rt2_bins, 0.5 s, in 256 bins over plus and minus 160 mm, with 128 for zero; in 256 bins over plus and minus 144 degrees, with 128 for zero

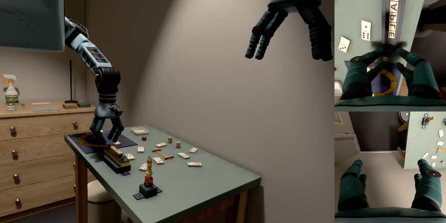R 462 -359 382, 0 0 -100, 0 100 0, 112, tips 19 -66 131, 19 66 131, -19 66 131, -19 -66 131. L 307 158 73, 0 0 -100, -100 -8 0, 23, tips 19 20 131, 19 -20 131, -19 -20 131, -19 19 131. Base. Camera 7 -599 343, 58 79 -20, 81 -58 6

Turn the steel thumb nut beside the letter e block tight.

0 128 128 128 128 128 128 0 128 128 128 128 128 128 128 128 128 128 128 128 118 116 128 128 128 183 202 128 128 128 128 128 128 128 128 128 128 128 128 128 128 128
